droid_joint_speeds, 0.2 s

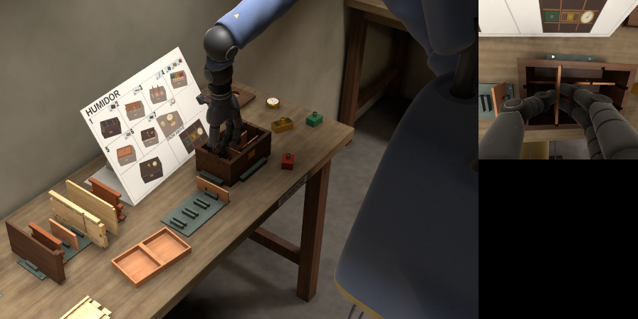R joints 116 16 -127 107 -61 14 -101, 722 -60 84, 1 -10 -99, 12 -99 10, 0, tips 0 -12 175, 15 9 178, -15 9 177. Torso joints 692. Base. Camera -328 948 1175, 55 -56 -62, -71 -70 0

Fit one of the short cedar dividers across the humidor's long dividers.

[-0.02, -0.01, 0.00, 0.00, 0.01, -0.02, 0.01, 1.00, 0.000, 0.000, 0.000, 0.000, 0.000, 0.000, 0.000, 0.000, 0.000, 0.000, 0.000, 0.000, 0.00]
